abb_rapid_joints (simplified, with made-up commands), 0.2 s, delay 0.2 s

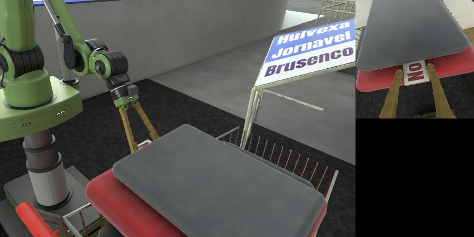R joints -8 17 146 -6 54 -170, 695 70 917, 58 0 -82, 0 -100 0, 68. Torso joints 210. Camera 1180 -365 1394, -56 66 -51, 74 67 5
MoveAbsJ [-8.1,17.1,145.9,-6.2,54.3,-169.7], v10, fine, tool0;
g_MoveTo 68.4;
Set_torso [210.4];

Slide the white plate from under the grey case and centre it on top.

MoveAbsJ [-7.9,16.5,143.5,-5.5,57.2,-170.3], v50, fine, tool0;
g_MoveTo 59.3;
